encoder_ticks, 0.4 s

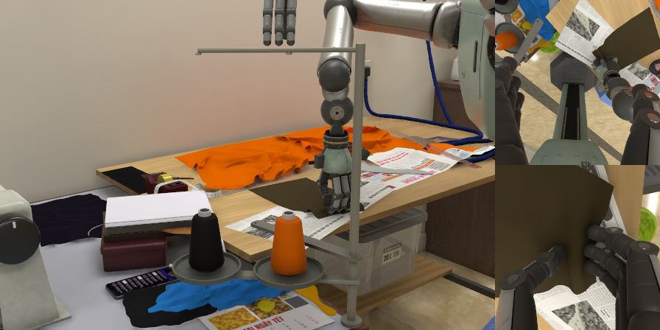R joints 101 28 -123 123 -61 -7 52, 400 -130 19, 1 0 -100, -62 78 -1, 21, tips 0 -24 146, 23 20 147, 0 15 147, -23 15 147. L joints 149 -2 -127 78 -70 66 -109, 512 2 434, 0 0 -100, 0 -100 0, 126, tips 0 76 145, 23 -74 147, 0 -74 147, -23 -74 147. Torso joints 668. Camera 391 1270 526, 15 -95 -28, -99 -15 -2
3202,2364,644,3443,1355,1972,2640,21,0,-24,146,23,20,147,0,15,147,-23,15,147,3749,2023,606,2934,1251,2794,812,126,0,76,145,23,-74,147,0,-74,147,-23,-74,147,668

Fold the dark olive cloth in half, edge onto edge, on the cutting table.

3197,2364,641,3440,1358,1968,2636,13,0,-23,145,23,12,147,0,7,147,-23,6,147,3749,2022,604,2932,1251,2796,811,126,0,76,145,23,-74,147,0,-74,147,-23,-74,147,668
